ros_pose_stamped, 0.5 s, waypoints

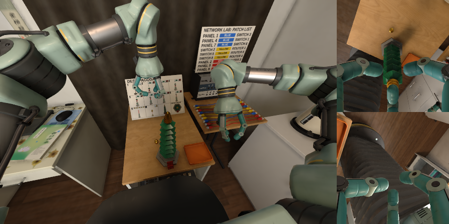R 307 -314 261, -60 1 -80, -80 3 60, 22, tips 0 -16 133, 18 10 147, -18 11 146. L 502 -56 365, 1 -2 -100, 83 -56 2, 35, tips 0 26 132, 21 -12 132, -22 -13 132. Base. Camera 108 -23 613, 73 -18 -66, -24 -97 0
right_pose: {position: {x: 0.3072, y: -0.3143, z: 0.2605}, orientation: {x: 0.661, y: -0.682, z: -0.223, w: 0.220}}
right_gripper: {position: 0.0221}
right_thumb: {thumb_x: 0.0000, thumb_y: -0.0158, thumb_z: 0.1327}
right_index: {index_x: 0.0181, index_y: 0.0100, index_z: 0.1468}
right_middle: {middle_x: -0.0179, middle_y: 0.0106, middle_z: 0.1464}
left_pose: {position: {x: 0.5022, y: -0.0558, z: 0.3649}, orientation: {x: 0.882, y: 0.471, z: 0.002, w: 0.010}}
left_gripper: {position: 0.0346}
left_thumb: {thumb_x: 0.0000, thumb_y: 0.0256, thumb_z: 0.1324}
left_index: {index_x: 0.0215, index_y: -0.0124, index_z: 0.1321}
left_middle: {middle_x: -0.0221, middle_y: -0.0127, middle_z: 0.1323}
base: {forward: 0.0000, left: 0.0000, turn_left: 0.000}

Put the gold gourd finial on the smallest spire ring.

right_pose: {position: {x: 0.3068, y: -0.3147, z: 0.2609}, orientation: {x: 0.661, y: -0.682, z: -0.223, w: 0.220}}
right_gripper: {position: 0.0209}
right_thumb: {thumb_x: 0.0000, thumb_y: -0.0161, thumb_z: 0.1328}
right_index: {index_x: 0.0176, index_y: 0.0095, index_z: 0.1476}
right_middle: {middle_x: -0.0182, middle_y: 0.0100, middle_z: 0.1463}
left_pose: {position: {x: 0.5175, y: -0.0472, z: 0.1540}, orientation: {x: 0.712, y: 0.702, z: 0.003, w: 0.002}}
left_thumb: {thumb_x: 0.0000, thumb_y: 0.0256, thumb_z: 0.1323}
left_index: {index_x: 0.0212, index_y: -0.0118, index_z: 0.1320}
left_middle: {middle_x: -0.0222, middle_y: -0.0127, middle_z: 0.1322}
base: {forward: 0.0001, left: 0.0000, turn_left: 0.000}
